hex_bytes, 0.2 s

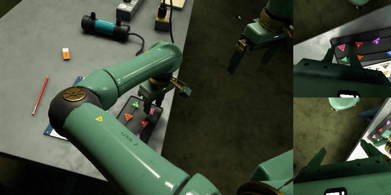R 327 406 494, 0 100 0, -91 0 -41, 110. L 91 607 485, -1 100 1, -73 0 -68, 41. Camera 647, 9 76 65, 99 -12 0

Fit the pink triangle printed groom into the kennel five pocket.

8008008008008008000007F47E8849800800800A68
